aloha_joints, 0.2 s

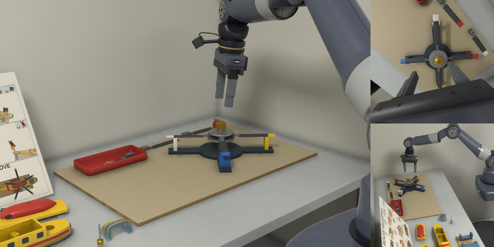R joints 13 58 42 7 78 97, 677 -114 167, 5 10 -99, 94 -35 1, 72. Torso joints 508. Base. Camera -384 719 533, 79 -53 -31, -56 -83 -1
[0.223, 1.018, 0.732, 0.115, 1.367, 1.685, 0.66, 0.508, 0.000, 0.000, 0.000]

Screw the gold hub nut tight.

[0.310, 0.810, 1.094, 0.386, 1.154, 1.685, 0.73, 0.508, 0.000, 0.000, 0.000]
